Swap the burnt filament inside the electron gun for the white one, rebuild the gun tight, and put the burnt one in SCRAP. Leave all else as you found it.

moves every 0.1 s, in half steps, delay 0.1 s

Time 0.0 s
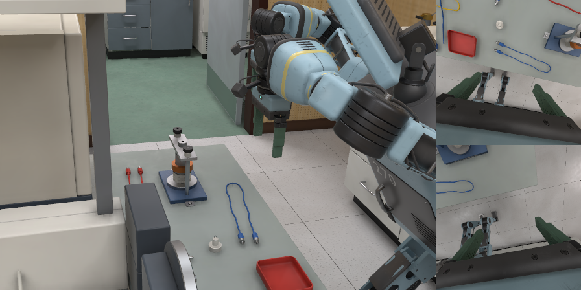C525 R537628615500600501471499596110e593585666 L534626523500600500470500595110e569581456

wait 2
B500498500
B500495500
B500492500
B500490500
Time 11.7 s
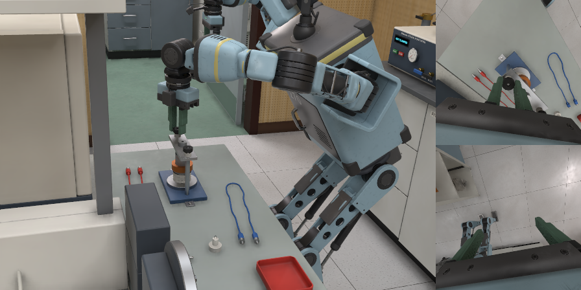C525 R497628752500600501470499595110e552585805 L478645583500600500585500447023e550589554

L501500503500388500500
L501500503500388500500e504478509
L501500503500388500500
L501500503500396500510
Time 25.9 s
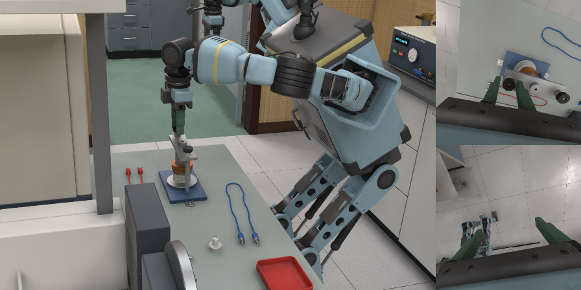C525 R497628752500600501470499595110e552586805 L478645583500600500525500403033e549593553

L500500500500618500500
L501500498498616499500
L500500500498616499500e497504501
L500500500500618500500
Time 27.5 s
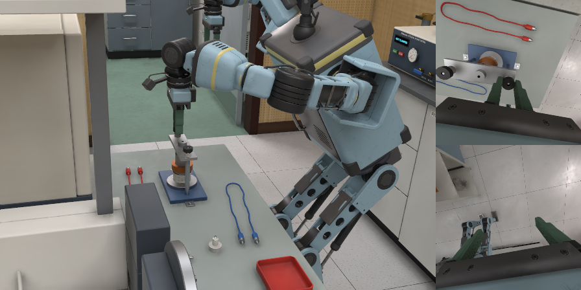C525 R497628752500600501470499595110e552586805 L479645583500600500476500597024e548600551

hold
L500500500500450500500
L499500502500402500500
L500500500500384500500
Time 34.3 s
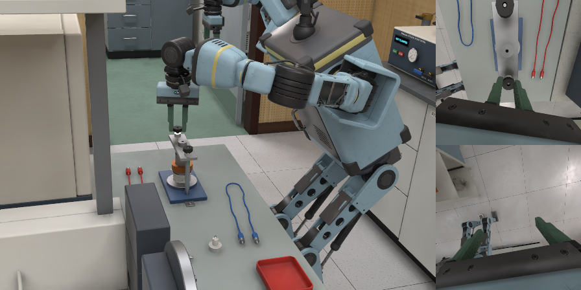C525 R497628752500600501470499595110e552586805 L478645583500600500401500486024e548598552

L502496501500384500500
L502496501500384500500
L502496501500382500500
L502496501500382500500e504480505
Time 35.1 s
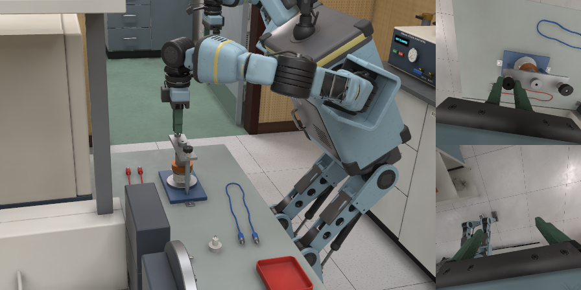C525 R497628752500600501470499595110e552585805 L478645583500600500532500405023e549592553

L502496504502382501500e503480506
L502496504502382501500
L501498503500382500500
L501500503501382498500
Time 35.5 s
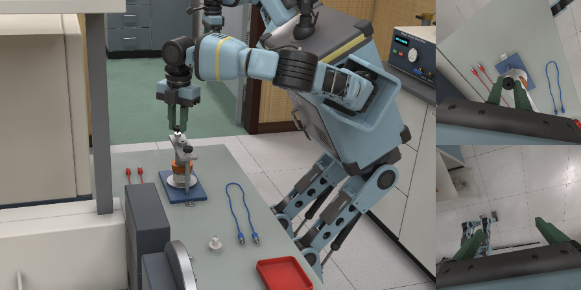C525 R497628752500600501470499595110e552586805 L478644583499600500594501465023e550589554

L501500503503390499500
L501500503502432501500
L501500503500474500500
hold
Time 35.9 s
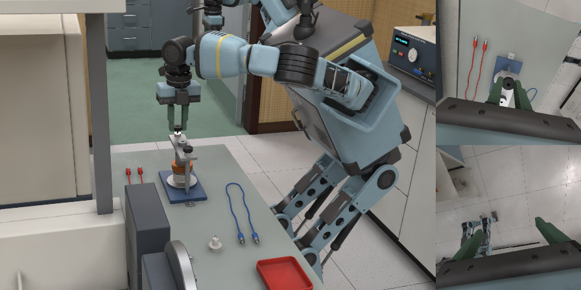C525 R497628752500600501470499595110e552586805 L478644583499600500593501536023e550586555

hold
L500488504501520498500
L498476511501540498500
L492474530500562500500e488494516
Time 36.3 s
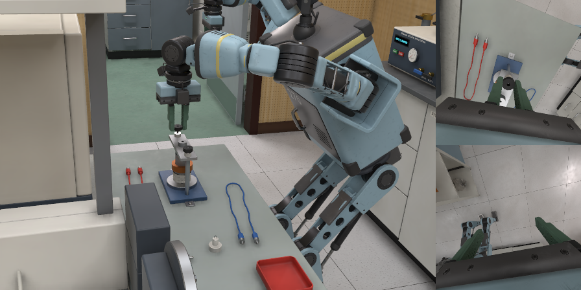C525 R497628752500600501470499595110e552586805 L478643583500600500594500534023e550586555

L485486545500578500500e478496526
L478508557500594500500
L477530563500604500500
L479548560500608500500
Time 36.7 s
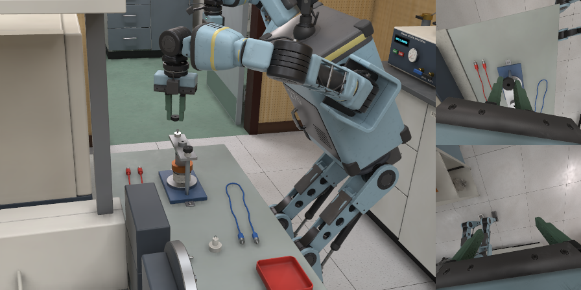C525 R497628752500600501470499595110e552586805 L476640592500600500598500478023e546586560

L480556553500608500500
L482564547500608500500
L485568542499608502500e474540517
L488572532501608503500e480540511
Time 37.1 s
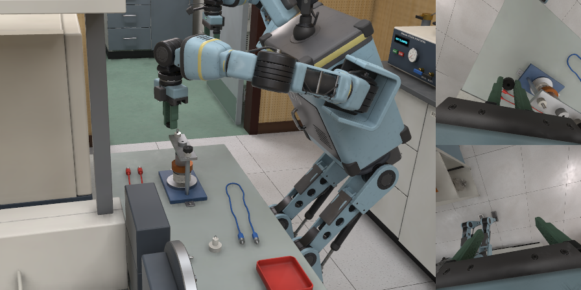C525 R497628752500600501470499595110e552586805 L471652604501600500551499414023e538595566

L491574527500608500500e482542510
L493576519500604500500
L495572513500598500500
L499562506500572500500
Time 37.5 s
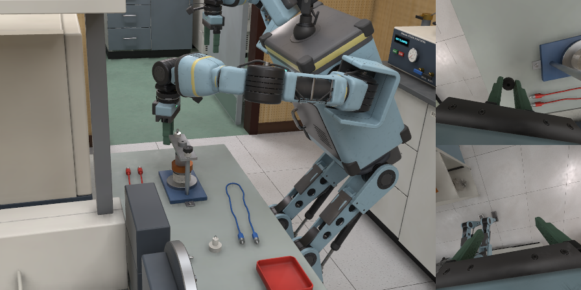C525 R497628752499600501470499595110e552585805 L469668610500600500475500403023e533604568

L499546502500544500500
L500532500500520500500
L500522500500506500500
hold
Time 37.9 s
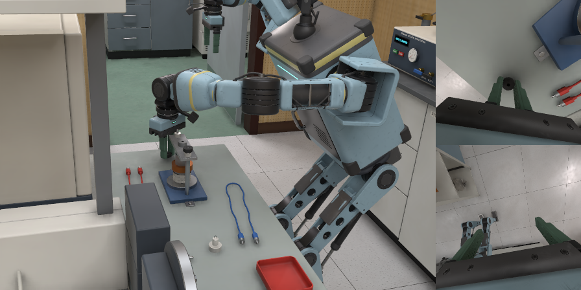C525 R497628752500600501470499595110e552585805 L469679611500600500441500420023e532611569

L500504500500500500511
hold
hold
hold
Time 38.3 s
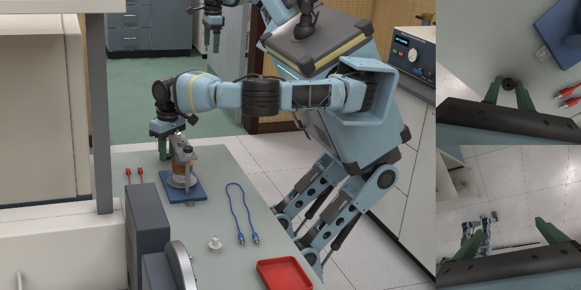C525 R497628752500600501470499595110e552585805 L469680611500600500440500420034e532612569

L500498500
hold
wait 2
L500480500500506500500
L501456498500516500500
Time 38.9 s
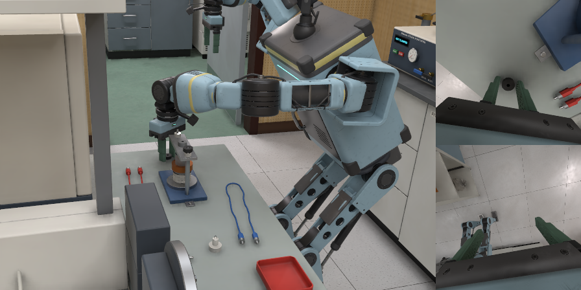C525 R497628752500600501470499595110e552585805 L469680611500600500440500420034e532611569

L502426492500540500500
L507406481500564500508
L513394461500580500500
L521392445500590500500
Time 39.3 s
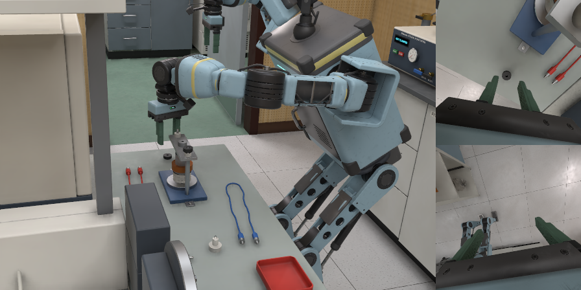C525 R497628752500600501470499595110e552585805 L470663608500600500416500446042e534605567

L525402426500592500500e542456460
L530414413500592500500e548466454
L532428401498592499500
L535442396498592499500
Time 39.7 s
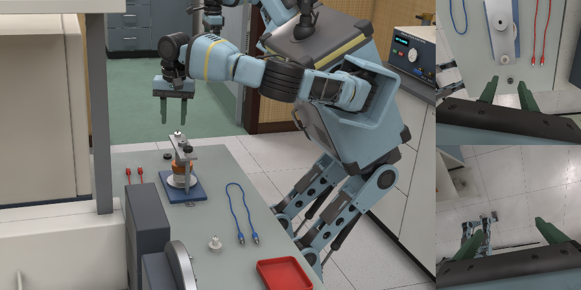C525 R497628752500600500470499595110e552586805 L475642591499600500401499512042e543596558

L537456389498592499500
L536470387498590499500
L534490390498586499500
L534508397500582500500
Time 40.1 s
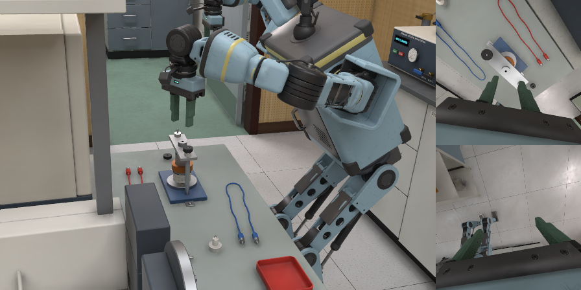C525 R497628752500600500470499595110e552586805 L483633568499600500430499571042e554596547

L526524425500566500500e536514470
L513532459498544499500
L505524484498524499500
hold
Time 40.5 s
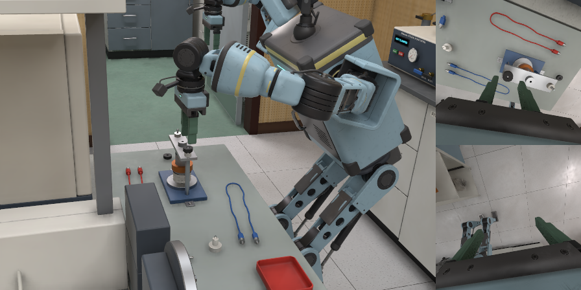C525 R497628752500600501470499595110e552585805 L488638554500600500466500594042e562600541

hold
hold
L497508501500492500494
L496516502500484500500
L499524502500478500500
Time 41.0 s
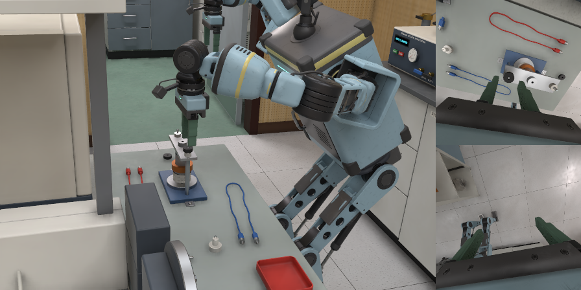C525 R497628752500600501470499595110e552585805 L488639553500600500465500594036e562600540

L500526500500476500500
L500522500500480500500
L499516502500486500500
L500508500500492500500
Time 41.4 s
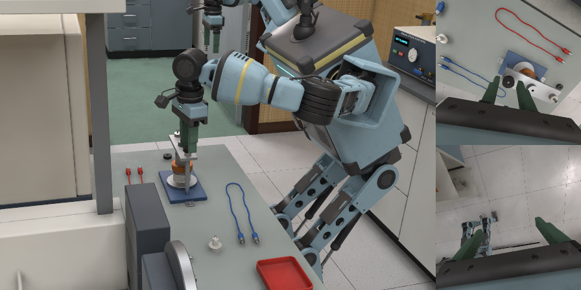C525 R497628752500600501470499595110e552585805 L488644554500600500450500587036e562603540

hold
L500500500
L500500500500500500480
hold
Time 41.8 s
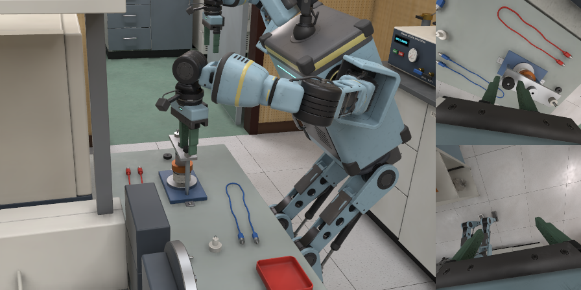C525 R497628752500600501470499595110e552585805 L487646554500600500447500585036e562603539

hold
L499500502
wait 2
L499500502500452500490
L499500502500404500500
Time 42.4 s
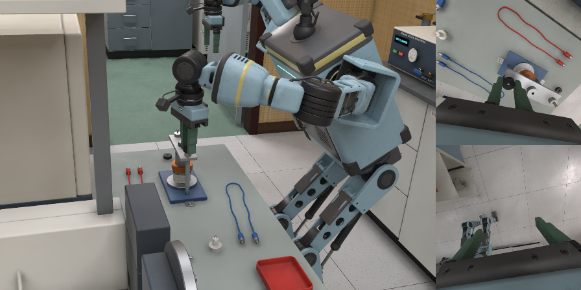C525 R497628752500600501470499595110e552585805 L488646554500600500447500585024e562603539

L499500502502386501500e502490501
L499500502502384501500
L500500500502386501500
L500500500502386501500
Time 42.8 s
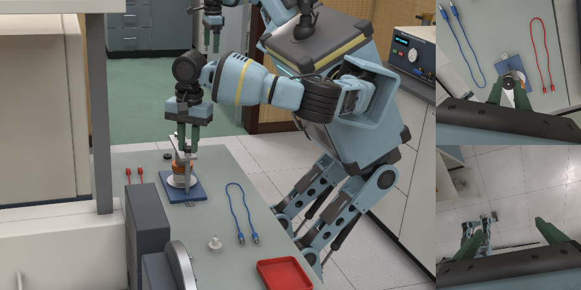C525 R497628752500600501470499595110e552586805 L487646554500600500403500523023e562602540

L500500500502384501500
L500500500500384500500e502492501
L502500501500384500500
L502500501500382500500
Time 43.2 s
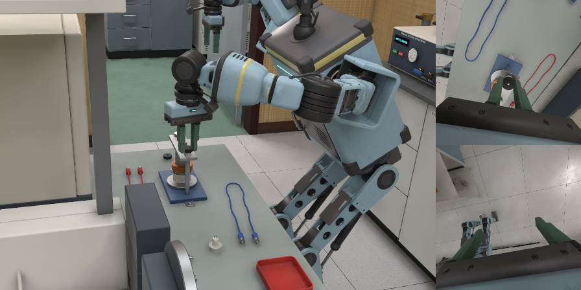C525 R497628752500600501470499595110e552585805 L487646554500600500418500442023e562601540

L502500501500384500500e504494500
L502500501500384500500
L502500501500384500500
L502500504500386500500e506486501
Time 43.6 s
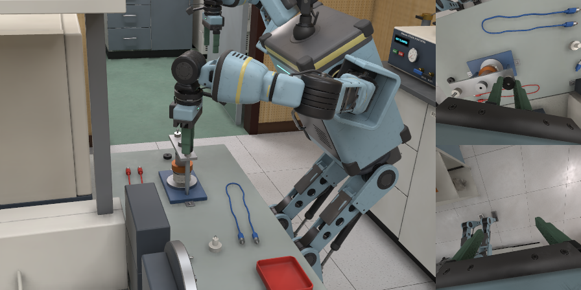C525 R497628752500600501470499595110e552586805 L487646553500600500492500400023e562599540

L502500504500386500500
L502500504500384500500
L502500504500384500500
L502500504500386500500
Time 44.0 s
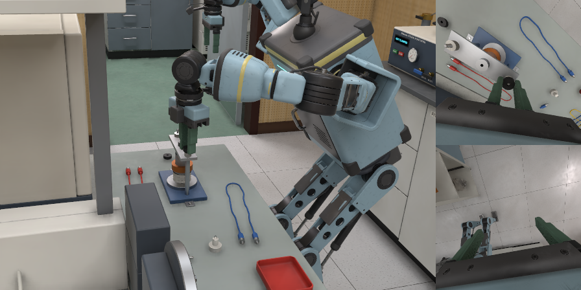C525 R497628752500600501470499595110e552585805 L487645553500600500571500429023e563597540

L501500505500384500500
L501500505502384501500e501488503
L500500504502386501500
L500500504502386501500
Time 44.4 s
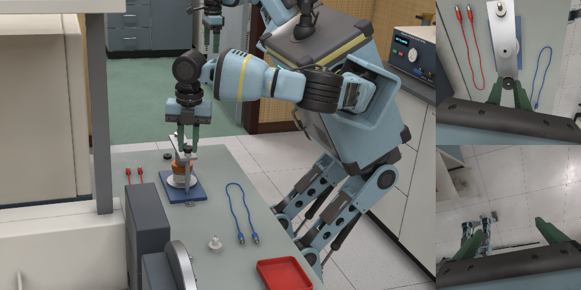C525 R497628752500600501470499595110e552585805 L487645553500600499600500508023e563596541

L500500504502384501500
L500500504502392501510e501490503
L500500504502432501500
L499498502501482503500
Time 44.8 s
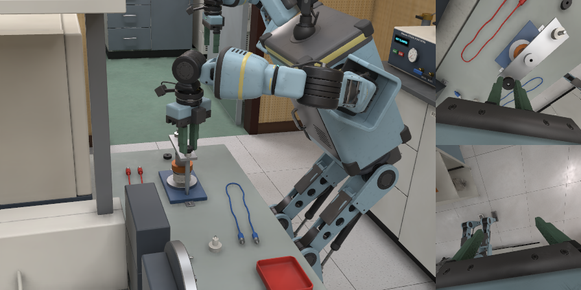C525 R497628752500600501470499595110e552585805 L488646553501600500561500579030e563594541

L500500500500544500500
L501500498500594500500
L500500500500614500500e498504499
L500500500500618500500
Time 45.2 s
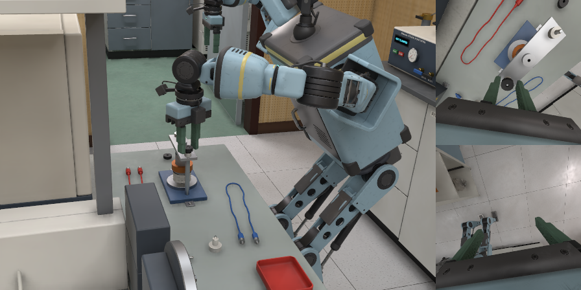C525 R497628752500600501470499595110e552585805 L487645554500600500578500562033e563595541

L500500500500618500500
L501500498500620500500
L500500500500620500500
L500500500497618501500e498504499
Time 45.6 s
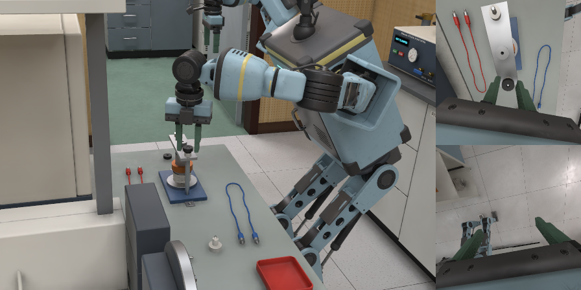C525 R497628752500600501470499595110e552586805 L487645554500600500598500479033e563597541

L500500500499618502500
L500500500500620500500
L500502500500620500500
L500500500500620500500e498506499
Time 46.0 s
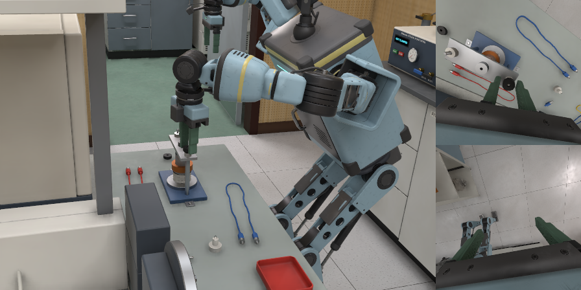C525 R497628752500600501470499595110e552585805 L488645554500600500545500411033e563598540

L500500500498618499500
L500500500498618499500
L500500500500618500500
L500500500500620500500e501504498
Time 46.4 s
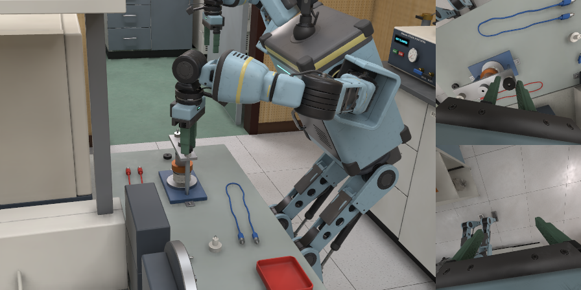C525 R497628752500600501470499595110e552586805 L487645554500600500459500409033e562600540

L500500500500618500500
L500500500500620500500
L500502500500620500500
L500500500500618500500e500502500
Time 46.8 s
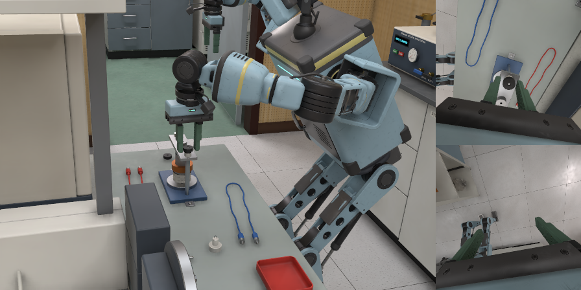C525 R497628752500600501470499595110e552585805 L488645554500600500403500474033e562602540

L500500500500618500500
L500498500500620500500
L500500500498618499500
L500500500498618499500e500502500
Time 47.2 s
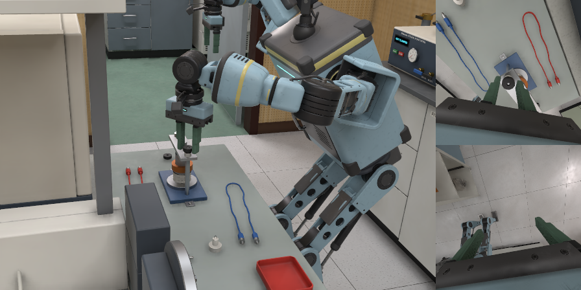C525 R497628752500600500470499595110e552586805 L487645554500600500419500559033e562603539

L500500500500618500500
L498500499500610500483
L500502500500570500500
hold
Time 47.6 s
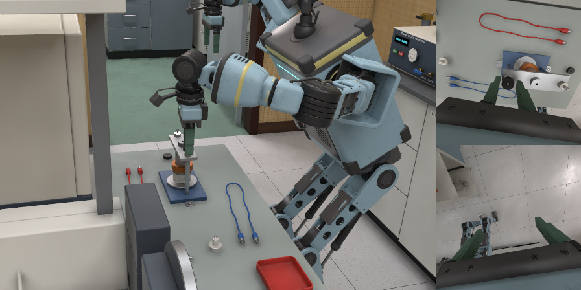C525 R497628752500600501470499595110e552585805 L487645554500600500492500600027e562604539

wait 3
L501500503500498500490
hold
hold
L501500503500452500500e499492502
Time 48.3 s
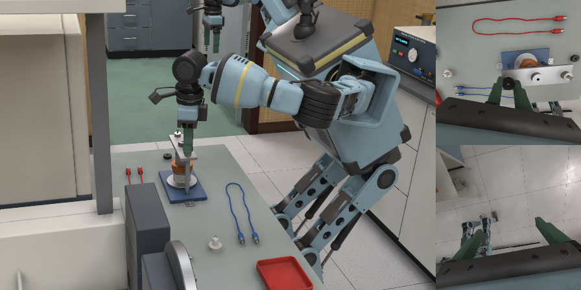C525 R497628752500600501470499595110e552585805 L487645553500600500502500600023e562604539

L501500503500402500500
L501500503500382500500
L501500503500380500500
L501500503500378500500e502492501
